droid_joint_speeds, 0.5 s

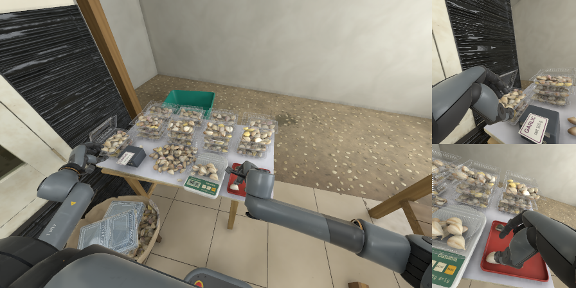R joints 43 40 -78 114 10 -69 111, 504 33 81, 4 36 -93, 98 -18 -3, 17, tips 17 23 124, 26 69 125, 6 44 75, -13 41 67. L joints -33 31 23 107 4 -13 68, 424 613 146, 71 1 -71, -49 -71 -50, 32, tips 17 -22 124, 26 -70 125, 6 -71 125, -15 -71 121. Torso joints 564. Base. Head 16 46. Camera 127 22 660, 67 19 -72, 28 -96 0

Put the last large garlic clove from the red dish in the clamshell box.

[-0.07, 0.08, -0.02, 0.01, -0.08, 0.06, 0.02, 0.83, 0.000, 0.000, 0.000, 0.000, 0.000, 0.000, 0.000, 0.000, 0.000, 0.000, 0.000, 0.000, 0.00, 0.00, 0.00, 0.00, 0.00, 0.00, 0.00, 0.67, 0.000, 0.000, 0.000, 0.000, 0.000, 0.000, 0.000, 0.000, 0.000, 0.000, 0.000, 0.000, 0.002, 0.000, 0.000, 0.000, 0.00, 0.00]
